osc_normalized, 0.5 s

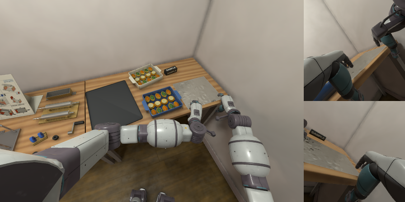R 712 -398 807, 55 -1 -84, 84 -1 55, 67, tips 21 -1 154, 21 117 154, 9 54 93. L 613 -204 813, 56 0 -83, -83 1 -56, 67, tips 22 1 153, 21 -118 155, 9 -54 93. Base. Head 9 53. Camera 129 12 1518, 59 9 -80, 15 -99 0

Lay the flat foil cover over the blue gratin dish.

[0.016, 0.010, -0.044, 0.000, 0.000, 0.000, -0.12, 0.000, 0.000, 0.000, 0.000, 0.000, 0.000, 0.000, 0.000, 0.000, 0.014, 0.009, -0.045, 0.000, 0.000, 0.000, -0.12, 0.000, 0.000, 0.000, 0.000, 0.000, 0.000, 0.000, 0.000, 0.000, 0.000, 0.000, 0.000, 0.000, 0.000]
